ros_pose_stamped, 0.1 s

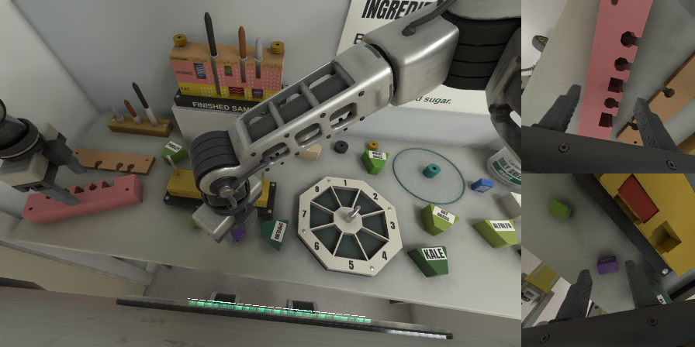R 259 68 53, 0 0 -100, 84 -54 0, 43. L 309 410 77, 0 0 -100, 95 33 0, 67. Base. Head 5 57. Camera 110 6 479, 54 5 -84, 9 -100 0
right_pose: {position: {x: 0.2592, y: 0.0682, z: 0.0530}, orientation: {x: 0.879, y: 0.478, z: -0.001, w: 0.002}}
right_gripper: {position: 0.0427}
left_pose: {position: {x: 0.3089, y: 0.4105, z: 0.0769}, orientation: {x: -0.581, y: -0.814, z: 0.001, w: 0.000}}
left_gripper: {position: 0.0673}
base: {forward: 0.0000, left: 0.0000, turn_left: 0.000}
head: {pan: 0.088, tilt: 0.996}

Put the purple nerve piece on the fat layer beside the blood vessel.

right_pose: {position: {x: 0.2592, y: 0.0688, z: 0.0516}, orientation: {x: 0.874, y: 0.487, z: -0.001, w: 0.002}}
